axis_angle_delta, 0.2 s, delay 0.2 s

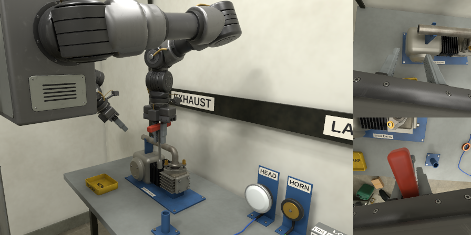R 411 -94 285, 0 0 -100, 19 -98 0, 19. L 465 212 263, 61 -19 -77, -29 -96 0, 50. Camera -176 -733 561, 71 67 -22, 69 -72 1

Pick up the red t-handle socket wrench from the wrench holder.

right position: 4.9 4.9 1.0; rotation: 0.03 0.01 1.00 10.0; gripper: 0.0
left position: 0.0 -0.1 0.0
